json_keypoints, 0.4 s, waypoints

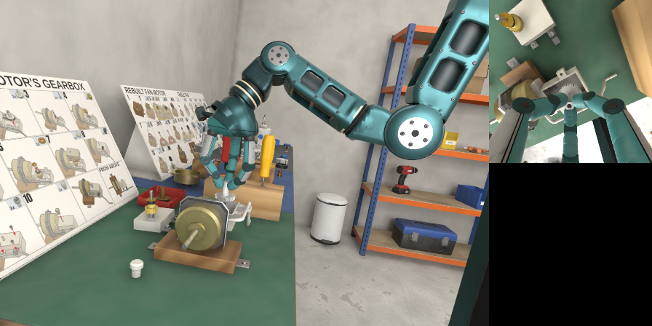R 466 -33 915, 0 0 -100, -90 -43 0, 7, tips 0 -13 151, 9 5 151, -10 6 150. Camera 408 562 1077, 5 -98 -20, -99 -7 13
{"arm": {"points": [466.2, -32.9, 1034.6, 478.8, -27.0, 914.6, 454.2, -38.8, 914.6], "thumb": [0.0, -13.1, 151.3], "index": [9.4, 5.4, 150.8], "middle": [-10.4, 6.0, 150.4]}}

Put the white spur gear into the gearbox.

{"arm": {"points": [464.9, -36.9, 1018.1, 475.6, -29.8, 898.4, 457.5, -38.5, 897.9], "thumb": [0.0, -4.5, 146.8], "index": [0.3, -1.6, 145.6], "middle": [-2.5, 0.0, 146.4]}}
